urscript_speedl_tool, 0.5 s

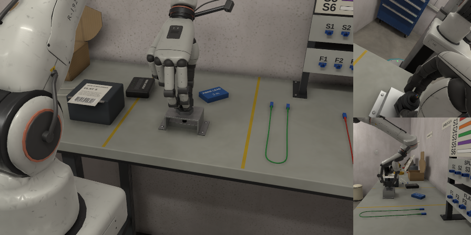R 21 471 897, 8 100 -3, -34 -1 -94, 34, tips 21 39 176, 34 94 178, 9 95 177, -14 61 80, -31 59 72. Camera 1418, 0 51 86, 100 0 0

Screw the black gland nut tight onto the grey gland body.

speedl(in_tool([0.000, 0.000, 0.000, -0.08, 0.00, 0.95]), a=5)
rq_move(188)
set_thumb([-0.008, -0.055, 0.016])
set_index([0.004, 0.030, 0.007])
set_middle([0.002, 0.026, 0.009])
set_ring([0.000, 0.000, 0.000])
set_little([0.000, 0.000, 0.000])
